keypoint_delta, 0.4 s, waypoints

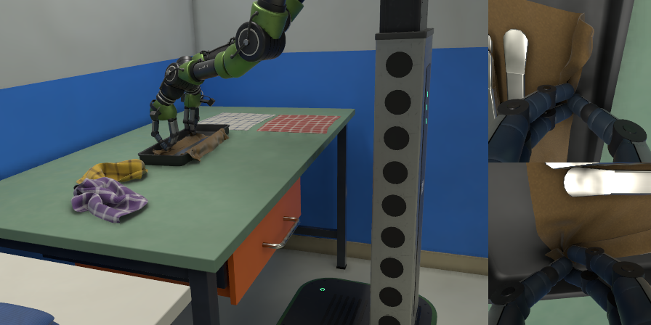R -213 371 1715, -12 99 -1, -27 -4 -96, 0, tips 0 -6 145, 12 6 147, -12 0 145. L -276 373 1511, -1 100 0, -95 -1 33, 0, tips 0 7 146, 12 -5 147, -12 -4 147. Base. Camera 1204, -1 28 96, 100 5 0

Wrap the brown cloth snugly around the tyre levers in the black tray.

R495499501503500503503501503t500515492i500484493m500492496 L497500501496499503496500503t500482491i500513494m500514493
